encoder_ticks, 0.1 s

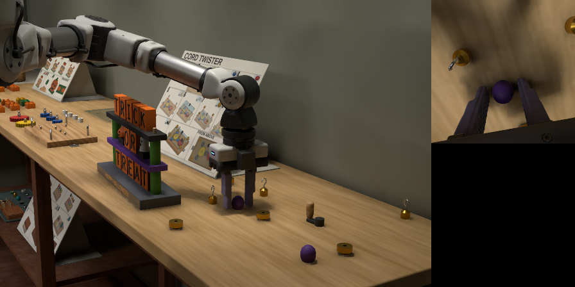R joints -46 91 105 109 94 75 34, 703 -61 16, 0 -1 -100, 99 -13 0, 38. Torso joints 654. Base. Camera 16 -1101 434, 51 83 -23, 86 -52 0
1526,3087,3244,3285,3112,2901,2437,38,654,0,0,2048

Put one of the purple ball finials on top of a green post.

1527,3088,3245,3288,3115,2902,2434,38,654,0,0,2048
